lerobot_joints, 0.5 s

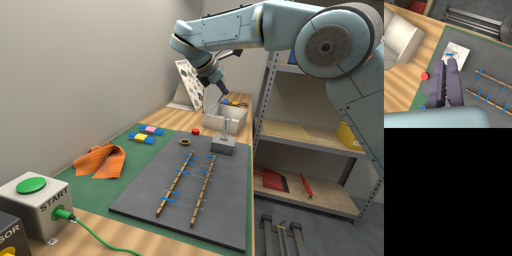R joints 11 37 -22 65 -71 118 -101, 501 -320 239, -55 -47 -69, -56 82 -12, 4. Torso joints 373. Base. Camera 451 318 364, 20 -90 -39, -96 -25 10
{"j1.pos": 11.2, "j2.pos": 36.9, "j3.pos": -22.0, "j4.pos": 64.8, "j5.pos": -70.5, "j6.pos": 118.5, "j7.pos": -101.1, "grip.pos": 5, "t1.pos": 373.2, "forward.pos": 0.0, "left.pos": 0.0, "turn_left.pos": 0.0}

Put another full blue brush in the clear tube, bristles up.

{"j1.pos": 10.1, "j2.pos": 43.5, "j3.pos": -28.4, "j4.pos": 60.3, "j5.pos": -82.9, "j6.pos": 117.5, "j7.pos": -114.1, "grip.pos": 0, "t1.pos": 373.2, "forward.pos": 0.0, "left.pos": -0.1, "turn_left.pos": 0.0}
